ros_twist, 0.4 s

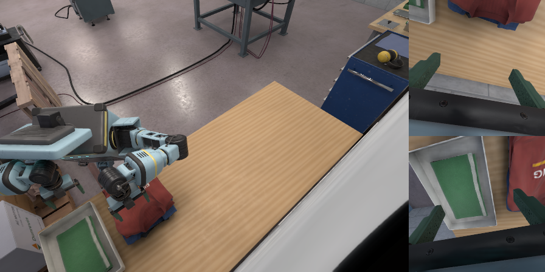R 368 12 309, 13 -4 -99, -57 82 -10, 110. L 460 338 373, 13 6 -99, -58 82 -2, 110. Base. Camera 752 626 1207, -60 2 -80, 7 100 -3

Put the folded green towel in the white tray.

right_twist: {linear: {x: -0.009, y: 0.004, z: 0.010}, angular: {x: 0.03, y: 0.02, z: 0.01}}
right_gripper: {position: 0.110}
left_twist: {linear: {x: -0.032, y: 0.042, z: 0.020}, angular: {x: 0.03, y: 0.02, z: -0.01}}
left_gripper: {position: 0.110}
cmd_vel: {linear: {x: 0.000, y: 0.000}, angular: {z: 0.000}}
